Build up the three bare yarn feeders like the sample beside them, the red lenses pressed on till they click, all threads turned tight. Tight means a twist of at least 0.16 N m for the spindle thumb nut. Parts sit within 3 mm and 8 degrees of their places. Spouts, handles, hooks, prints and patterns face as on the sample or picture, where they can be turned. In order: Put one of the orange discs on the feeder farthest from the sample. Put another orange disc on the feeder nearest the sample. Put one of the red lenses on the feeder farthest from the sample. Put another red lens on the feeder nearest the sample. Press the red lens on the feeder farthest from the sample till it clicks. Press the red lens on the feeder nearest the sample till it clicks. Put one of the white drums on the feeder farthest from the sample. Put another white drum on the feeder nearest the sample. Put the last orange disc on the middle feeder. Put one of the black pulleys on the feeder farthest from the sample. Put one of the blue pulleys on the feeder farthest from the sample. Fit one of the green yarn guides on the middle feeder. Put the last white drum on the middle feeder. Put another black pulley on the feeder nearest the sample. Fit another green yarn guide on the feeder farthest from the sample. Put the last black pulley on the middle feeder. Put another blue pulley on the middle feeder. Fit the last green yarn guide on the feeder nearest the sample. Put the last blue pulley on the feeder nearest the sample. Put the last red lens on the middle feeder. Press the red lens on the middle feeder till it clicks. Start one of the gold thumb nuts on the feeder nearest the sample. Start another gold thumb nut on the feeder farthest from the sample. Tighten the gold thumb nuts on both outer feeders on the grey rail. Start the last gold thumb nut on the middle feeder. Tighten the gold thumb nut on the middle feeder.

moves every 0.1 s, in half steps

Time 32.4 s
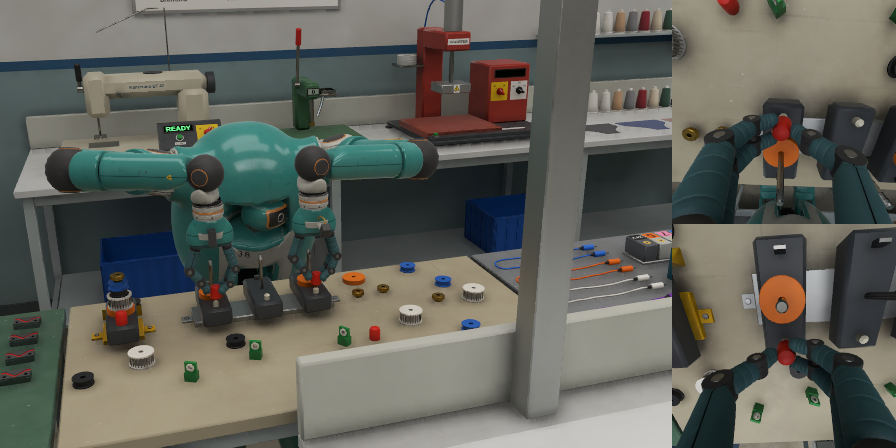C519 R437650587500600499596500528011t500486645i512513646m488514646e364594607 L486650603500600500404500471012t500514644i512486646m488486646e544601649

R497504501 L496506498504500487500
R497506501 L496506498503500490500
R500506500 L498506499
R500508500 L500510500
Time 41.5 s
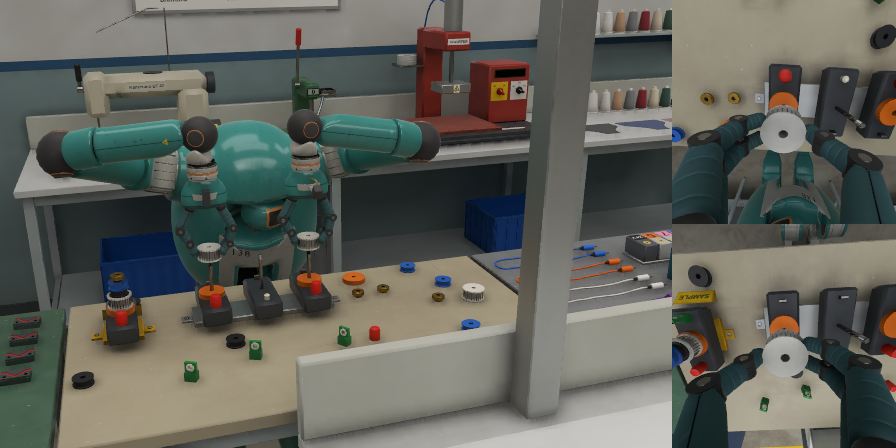C519 R433634600500600499596500528039t500472645i512528646m488528646e359587611 L482635616500600500404500471039t500529645i512473646m488472646e545592653

R500508500 L500508500
R500510500 L500510500
R500514500 L500516500
R500522500 L500522500
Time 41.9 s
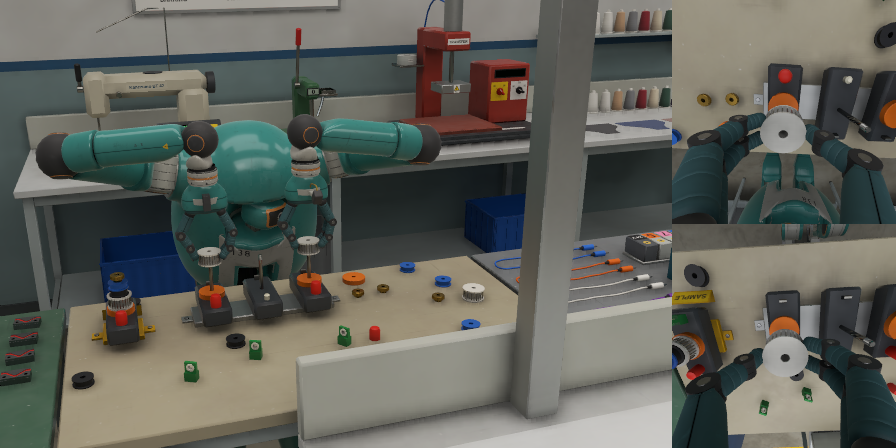C519 R433637600500600499596500528039t500472645i512528646m488528646e359588611 L482638616500600500404500471039t500529645i512473646m488472646e546593652

R500534500e498508499 L500534500
R500546500e496510498 L500546500e506516501
R500550500 L502552501
R500548500 L500546500
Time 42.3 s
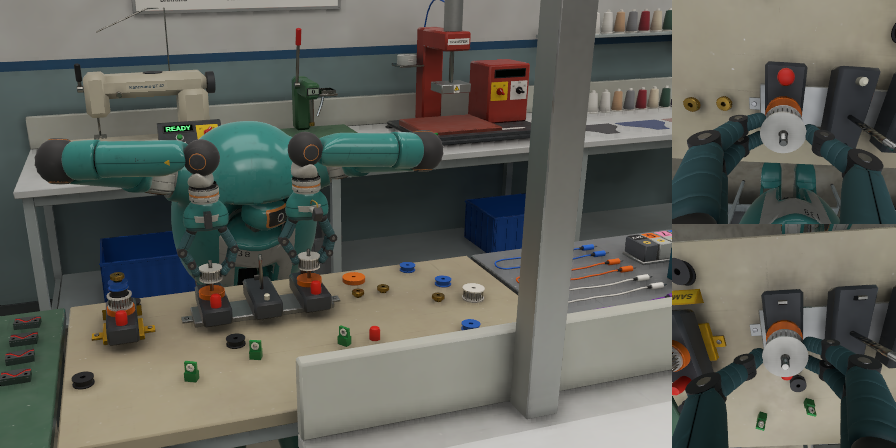C519 R433647600500600499596500529039t500472645i512528646m488528646e358590610 L482647616500600500404500471039t500529645i512473646m488472646e547597652

R500538500 L500540500
R500526500t500512497i500490498m500491498 L500526500t500488497i500509498m500510498
R500514500t500504499i500497499m500497499 L500514500t500496499i500503499m500503499
R500506500t500499500i500501500m500501500 Lt500501500i500499500m500499500
